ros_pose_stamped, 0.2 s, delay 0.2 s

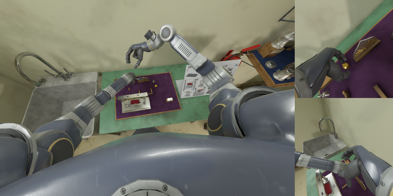R 501 15 378, -41 49 -77, 77 64 0, 40, tips 15 19 124, 24 74 125, 6 75 125, -10 40 66, -21 39 60. L 600 44 41, 1 0 -100, -99 16 -1, 36, tips 15 -21 124, 24 -72 125, 6 -72 125, -10 -40 66, -21 -39 60. Base. Head -9 67. Camera 92 -9 823, 38 -6 -92, -15 -99 0
right_pose: {position: {x: 0.5012, y: 0.0147, z: 0.3780}, orientation: {x: -0.398, y: -0.852, z: -0.142, w: 0.309}}
right_gripper: {position: 0.0403}
right_thumb: {thumb_x: 0.0153, thumb_y: 0.0190, thumb_z: 0.1243}
right_index: {index_x: 0.0236, index_y: 0.0741, index_z: 0.1253}
right_middle: {middle_x: 0.0062, middle_y: 0.0746, middle_z: 0.1253}
right_ring: {ring_x: -0.0098, ring_y: 0.0404, ring_z: 0.0662}
right_little: {little_x: -0.0211, little_y: 0.0389, little_z: 0.0597}
left_pose: {position: {x: 0.6002, y: 0.0436, z: 0.0406}, orientation: {x: -0.647, y: 0.762, z: -0.002, w: 0.003}}
left_gripper: {position: 0.0360}
left_thumb: {thumb_x: 0.0153, thumb_y: -0.0214, thumb_z: 0.1242}
left_index: {index_x: 0.0236, index_y: -0.0723, index_z: 0.1253}
left_middle: {middle_x: 0.0065, middle_y: -0.0725, middle_z: 0.1250}
left_ring: {ring_x: -0.0100, ring_y: -0.0401, ring_z: 0.0661}
left_little: {little_x: -0.0213, little_y: -0.0391, little_z: 0.0597}
base: {forward: 0.0000, left: 0.0000, turn_left: 0.000}
head: {pan: -0.154, tilt: 1.174}

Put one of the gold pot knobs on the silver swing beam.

right_pose: {position: {x: 0.5013, y: 0.0148, z: 0.3779}, orientation: {x: -0.398, y: -0.852, z: -0.142, w: 0.309}}
right_gripper: {position: 0.0402}
right_thumb: {thumb_x: 0.0154, thumb_y: 0.0187, thumb_z: 0.1244}
right_middle: {middle_x: 0.0062, middle_y: 0.0747, middle_z: 0.1252}
right_ring: {ring_x: -0.0098, ring_y: 0.0405, ring_z: 0.0662}
right_little: {little_x: -0.0209, little_y: 0.0389, little_z: 0.0597}
left_pose: {position: {x: 0.5999, y: 0.0437, z: 0.0404}, orientation: {x: -0.647, y: 0.763, z: -0.002, w: 0.004}}
left_gripper: {position: 0.0261}
left_thumb: {thumb_x: 0.0153, thumb_y: -0.0264, thumb_z: 0.1242}
left_index: {index_x: 0.0236, index_y: -0.0673, index_z: 0.1252}
left_middle: {middle_x: 0.0065, middle_y: -0.0675, middle_z: 0.1250}
left_ring: {ring_x: -0.0102, ring_y: -0.0409, ring_z: 0.0661}
left_little: {little_x: -0.0206, little_y: -0.0391, little_z: 0.0597}
base: {forward: 0.0002, left: 0.0000, turn_left: 0.000}
head: {pan: -0.154, tilt: 1.173}
